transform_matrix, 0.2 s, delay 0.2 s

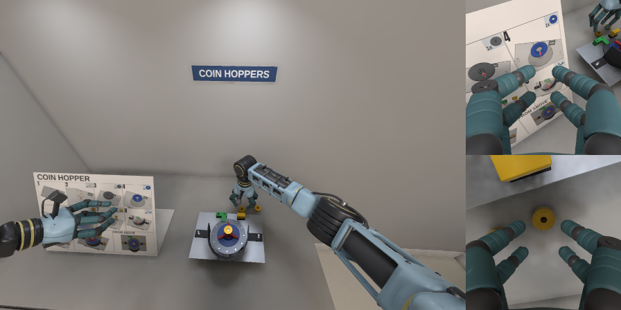R 564 -101 40, 0 0 -100, 41 91 0, 39, tips 19 -28 131, 19 28 131, -19 28 131, -19 -27 131. L 442 331 229, 63 -53 -57, -64 -76 0, 18, tips 18 17 130, 19 -17 131, -19 -17 131, -19 17 131. Base. Camera 139 -7 664, 77 -8 -63, -11 -99 0
right matrix: -0.910 0.415 -0.001 0.564 0.415 0.910 -0.004 -0.101 -0.001 -0.004 -1.000 0.040; gripper: 0.039; thumb: 0.019 -0.028 0.131; index: 0.019 0.028 0.131; middle: -0.019 0.028 0.131; ring: -0.019 -0.027 0.131
left matrix: 0.440 -0.644 0.626 0.442 -0.367 -0.765 -0.529 0.331 0.820 0.003 -0.573 0.229; gripper: 0.018; thumb: 0.018 0.017 0.130; index: 0.019 -0.017 0.131; middle: -0.019 -0.017 0.131; ring: -0.019 0.017 0.131
base: 0.000 0.000 0.000

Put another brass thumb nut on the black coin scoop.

right matrix: -0.910 0.415 -0.001 0.566 0.415 0.910 0.003 -0.101 0.002 0.003 -1.000 0.017; thumb: 0.019 -0.027 0.131; index: 0.019 0.027 0.131; ring: -0.019 -0.028 0.130
left matrix: 0.439 -0.645 0.626 0.442 -0.368 -0.764 -0.529 0.331 0.819 0.002 -0.573 0.229
